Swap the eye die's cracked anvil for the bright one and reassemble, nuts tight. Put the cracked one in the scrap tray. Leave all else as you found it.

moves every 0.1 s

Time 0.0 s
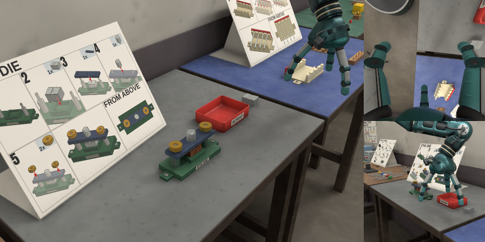C531 R592604480500600500455500589148t500416653i573542653m427542653e589524434

hold
B505500506
B517500521
B530501538
R496503504 B538502548
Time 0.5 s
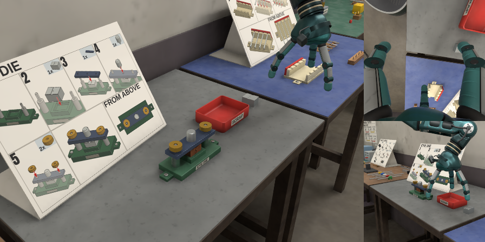C531 R577603486499600500448499586148t500416653i573542653m427542653e581524439

R495503504 B536501544
B525501530
hold
R506495494
hold
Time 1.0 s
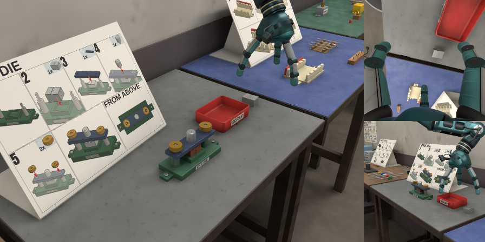C531 R562604492500600500442500582148t500416653i573542653m427542653e566523446

hold
hold
hold
hold
hold
